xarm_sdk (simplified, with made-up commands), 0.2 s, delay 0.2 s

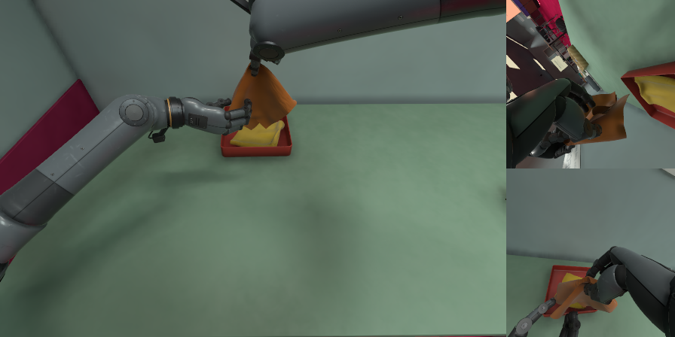R 650 -8 286, 12 28 -95, 91 -41 0, 0, tips 16 39 122, 24 54 123, 6 45 63, -14 43 56. L 622 44 200, 84 -53 -11, 55 82 19, 35, tips 17 -21 124, 26 -73 125, 6 -73 125, -15 -74 121. Base. Head 0 49. Camera 128 0 537, 66 0 -75, 0 -100 0
right.set_servo_cartesian([650.5, -7.8, 285.8, -179.7, -17.9, 65.5])
right.set_gripper_position(0)
right.move_thumb(16.2, 39.2, 121.8)
right.move_index(24.2, 54.2, 122.8)
right.move_middle(5.6, 45.0, 63.1)
right.move_ring(-13.5, 42.7, 56.5)
left.set_servo_cartesian([621.9, 44.1, 200.3, 119.8, 77.2, 86.7])
left.set_gripper_position(314)
left.move_thumb(16.8, -20.9, 123.8)
left.move_index(25.9, -72.7, 124.6)
left.move_middle(5.6, -73.1, 124.5)
left.move_ring(-15.0, -73.6, 121.1)
base.move(0.0, 0.0, 0.0)
head.move(-0.1, 48.7)

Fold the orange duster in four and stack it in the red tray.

right.set_servo_cartesian([650.5, -7.9, 285.8, -179.7, -17.9, 65.5])
right.move_thumb(18.4, 49.9, 117.9)
right.move_index(23.2, 44.2, 118.7)
right.move_middle(5.6, 45.0, 63.0)
right.move_ring(-13.4, 42.6, 56.6)
left.set_servo_cartesian([633.8, 33.4, 199.1, 120.0, 77.1, 86.9])
left.set_gripper_position(316)
left.move_thumb(16.3, -20.2, 123.9)
left.move_index(25.8, -73.4, 125.1)
left.move_middle(5.6, -73.6, 124.3)
left.move_ring(-15.1, -73.5, 121.1)
base.move(0.2, 0.0, 0.0)
